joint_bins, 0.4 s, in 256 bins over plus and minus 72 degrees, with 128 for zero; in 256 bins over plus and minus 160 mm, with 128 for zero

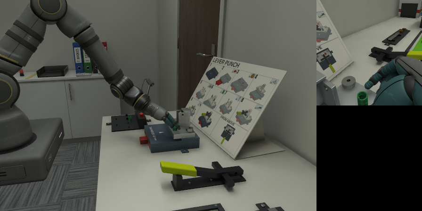R joints -28 31 -12 119 77 -36 24, 559 33 78, 69 17 -70, 24 -97 0, 20, tips 13 17 105, 13 62 106, 5 37 60. Torso joints 502. Base. Camera 365 -678 385, 18 93 -31, 98 -20 -1

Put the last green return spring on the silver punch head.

120 110 133 144 137 120 121 64 128 128 128 128 128 128 128 128 130 128 128 128 128
